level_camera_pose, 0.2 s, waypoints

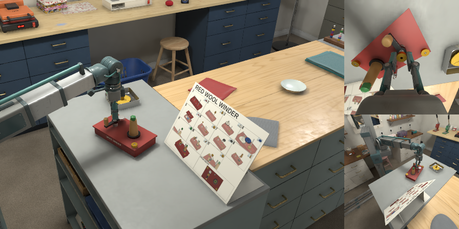R -220 880 1297, 0 100 0, -29 0 96, 24. Base. Camera 986, 2 56 83, 100 -4 0
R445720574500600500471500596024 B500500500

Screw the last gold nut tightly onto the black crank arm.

R445721574500600500471500596015
